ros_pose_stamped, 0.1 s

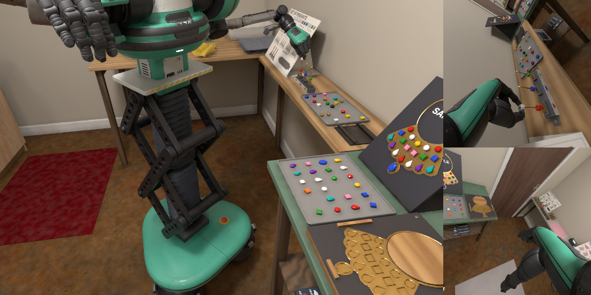R 342 -377 1241, 0 0 -100, 100 0 0, 96, tips 15 -12 123, 21 106 124, 4 106 125, -13 107 122, -28 104 102. L 95 706 925, 22 37 -90, -90 44 -4, 4, tips 15 -32 125, 16 -59 126, 6 -44 70, -10 -41 62, -21 -40 56. Base. Camera 780 -553 1334, -59 59 -55, 73 69 -4
right_pose: {position: {x: 0.3421, y: -0.3771, z: 1.2408}, orientation: {x: -0.707, y: -0.707, z: 0.000, w: 0.002}}
right_gripper: {position: 0.0960}
right_thumb: {thumb_x: 0.0149, thumb_y: -0.0120, thumb_z: 0.1231}
right_index: {index_x: 0.0211, index_y: 0.1056, index_z: 0.1242}
right_middle: {middle_x: 0.0039, middle_y: 0.1063, middle_z: 0.1253}
right_ring: {ring_x: -0.0125, ring_y: 0.1067, ring_z: 0.1216}
right_little: {little_x: -0.0282, little_y: 0.1044, little_z: 0.1022}
left_pose: {position: {x: 0.0949, y: 0.7059, z: 0.9251}, orientation: {x: -0.520, y: 0.825, z: 0.101, w: 0.194}}
left_gripper: {position: 0.0042}
left_thumb: {thumb_x: 0.0147, thumb_y: -0.0324, thumb_z: 0.1248}
left_index: {index_x: 0.0162, index_y: -0.0593, index_z: 0.1257}
left_middle: {middle_x: 0.0064, middle_y: -0.0438, middle_z: 0.0697}
left_ring: {ring_x: -0.0097, ring_y: -0.0408, ring_z: 0.0617}
left_little: {little_x: -0.0211, little_y: -0.0401, little_z: 0.0557}
base: {forward: 0.0000, left: 0.0000, turn_left: 0.000}

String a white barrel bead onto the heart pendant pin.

right_pose: {position: {x: 0.3420, y: -0.3771, z: 1.2408}, orientation: {x: -0.707, y: -0.707, z: 0.000, w: 0.002}}
left_pose: {position: {x: 0.0949, y: 0.7060, z: 0.9168}, orientation: {x: -0.520, y: 0.825, z: 0.101, w: 0.194}}
left_gripper: {position: 0.0000}
left_thumb: {thumb_x: 0.0147, thumb_y: -0.0374, thumb_z: 0.1237}
left_index: {index_x: 0.0165, index_y: -0.0547, index_z: 0.1250}
left_middle: {middle_x: 0.0064, middle_y: -0.0437, middle_z: 0.0695}
left_ring: {ring_x: -0.0099, ring_y: -0.0410, ring_z: 0.0625}
left_little: {little_x: -0.0208, little_y: -0.0402, little_z: 0.0556}
base: {forward: 0.0002, left: 0.0000, turn_left: 0.000}
